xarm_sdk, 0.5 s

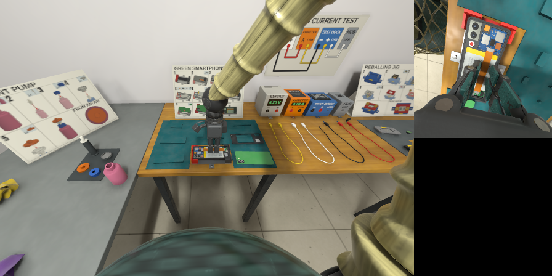R 555 -55 870, 0 0 -100, 100 -4 0, 22. Head -3 43. Camera 133 -5 1320, 73 -4 -68, -5 -100 0
arm.set_servo_cartesian([554.8, -54.6, 870.0, -179.9, 0.2, 87.8])
arm.set_gripper_position(163)
head.move(-3.0, 43.0)

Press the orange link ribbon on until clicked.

arm.set_servo_cartesian([554.3, -54.9, 873.3, -179.9, 0.3, 87.8])
arm.set_gripper_position(154)
